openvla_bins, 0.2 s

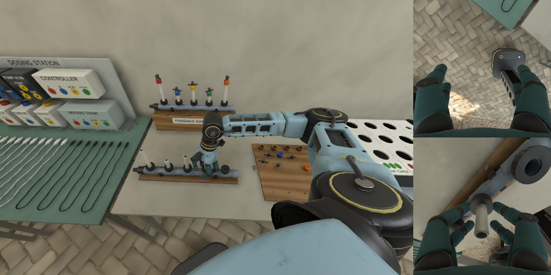R -14 134 579, -15 77 62, 68 54 -50, 33, tips 18 -25 131, 19 24 131, -19 22 130, -19 -22 130. L -463 236 217, 0 68 73, 87 -36 34, 112, tips 19 66 131, 19 -66 131, -19 -66 131, -19 66 131. Base. Head -29 47. Camera 1388, 0 -68 -73

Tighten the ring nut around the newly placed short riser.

128 128 128 128 128 128 35 128 139 124 128 111 121 128 112 121 128 144 121 128 128 128 128 128 128 255 128 128 128 128 128 128 128 128 128 128 128 128 128 128 128 128 128
